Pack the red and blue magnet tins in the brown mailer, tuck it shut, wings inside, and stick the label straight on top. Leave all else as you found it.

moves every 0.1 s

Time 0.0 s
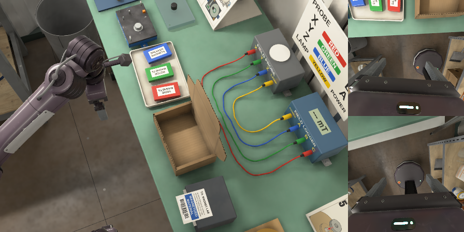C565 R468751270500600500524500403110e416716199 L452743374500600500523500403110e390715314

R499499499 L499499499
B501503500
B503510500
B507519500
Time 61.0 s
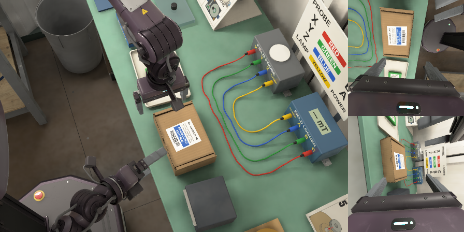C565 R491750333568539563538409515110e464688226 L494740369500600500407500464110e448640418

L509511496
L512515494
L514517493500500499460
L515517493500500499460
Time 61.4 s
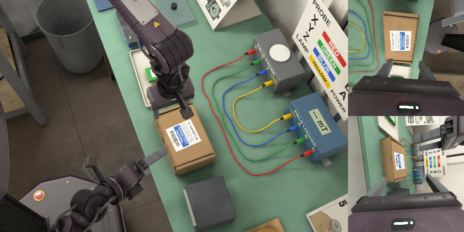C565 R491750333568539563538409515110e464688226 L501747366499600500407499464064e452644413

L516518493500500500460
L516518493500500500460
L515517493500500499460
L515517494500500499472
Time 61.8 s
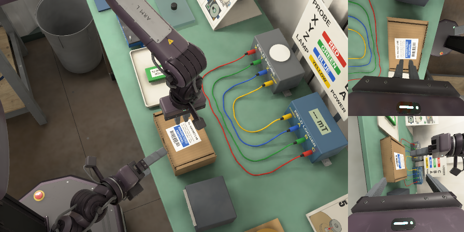C565 R491750333568539563538409515110e464688226 L508755364499600500407499464006e457650404

L515518494
L513520494
L510521496
L507521499
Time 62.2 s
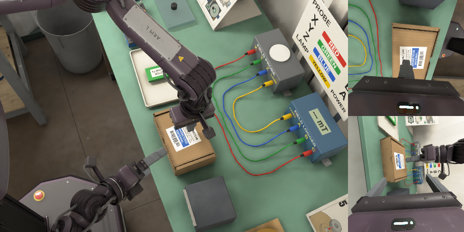C565 R491750333568539563538409515110e464688226 L514765362499600500407499464000e459656395

L503518501
L500513501
L499507500
L498503501
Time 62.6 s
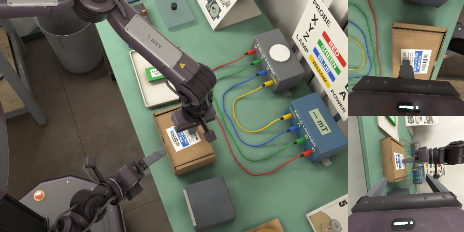C565 R491750333568538563538409515110e464688226 L515769362500600500407500464000e460660391

hold
hold
hold
hold
hold
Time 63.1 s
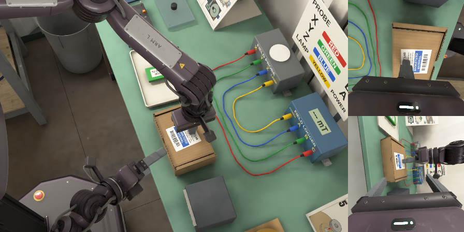C565 R491750333568538563538409515110e464688226 L515769362500600500407500464000e460660391

L498495501500500500540
L496486501500500500540e502489505
L491474504500500500540
L482466507500500500540
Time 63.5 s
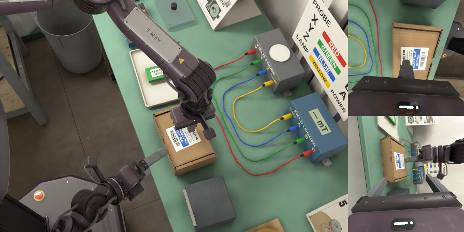C565 R491750333568539563538409515110e464688226 L515765362500600500406500465000e459655396

L474463510500500500540
L470464512500500500540
L469466513500500500540
L470467513500500501540
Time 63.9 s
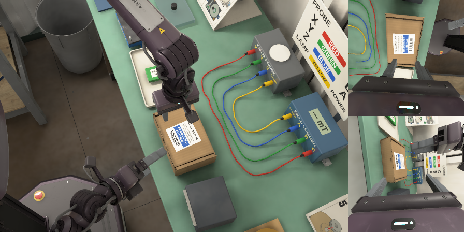C565 R491750333568538563538409515110e464688226 L503749366500600500407501464051e453646412

Re501500501 L475473510500500501540e487483520
L482482506500500501537
L490490503
hold
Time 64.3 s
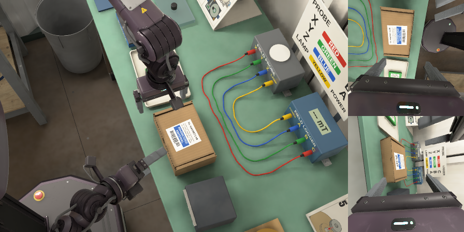C565 R491750333568539563538409515110e464688226 L494739370500600500407500464110e448640419

hold
hold
hold
hold
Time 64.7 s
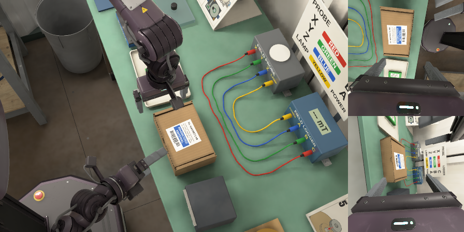C565 R491750333568539563538409515110e464688226 L494739370499600500407499464110e448640419

hold
R498500500
hold
R498499500
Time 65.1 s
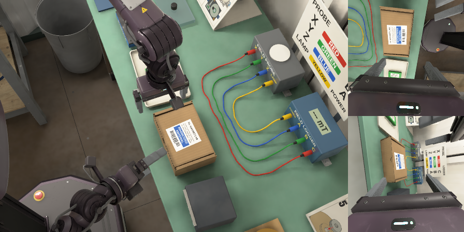C565 R491750333568539563538409515110e464688226 L494739370499600500407499464110e448640419

hold
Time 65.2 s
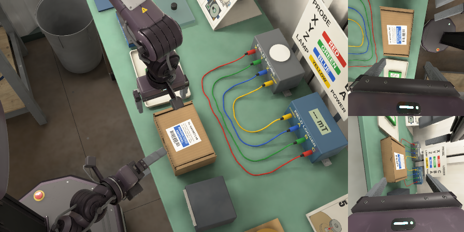C565 R491750333568539563538409515110e464688226 L494739370499600500407499464110e448640419

hold
hold
hold
hold
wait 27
done
